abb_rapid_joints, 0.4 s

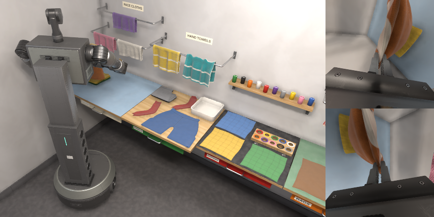R joints 49 14 -80 105 33 -98 -33, 580 -51 1033, 71 -8 -70, 68 -17 72, 8. L joints 25 4 -25 106 -27 -81 -48, 612 77 1035, 70 -17 -69, -67 17 -72, 8. Torso joints 880. Base. Camera -1485 -797 2112, 80 5 -60, 9 -100 3
T_ROB_R: MoveAbsJ [48.8,13.8,-80.3,105.2,33.3,-98.3,-33.3], vmax, fine, tool0;
T_ROB_R: g_MoveTo 7.7;
T_ROB_L: MoveAbsJ [24.6,4.1,-24.9,106.4,-27.3,-80.8,-48.1], vmax, fine, tool0;
T_ROB_L: g_MoveTo 7.9;
Set_torso [880.5];
Set_base [0.0,0.0,0.0];

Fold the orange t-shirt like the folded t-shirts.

T_ROB_R: MoveAbsJ [49.3,13.5,-79.7,101.2,33.2,-94.3,-32.6], vmax, fine, tool0;
T_ROB_R: g_MoveTo 7.3;
T_ROB_L: MoveAbsJ [29.4,7.0,-30.2,100.4,-24.0,-74.4,-46.7], vmax, fine, tool0;
T_ROB_L: g_MoveTo 7.1;
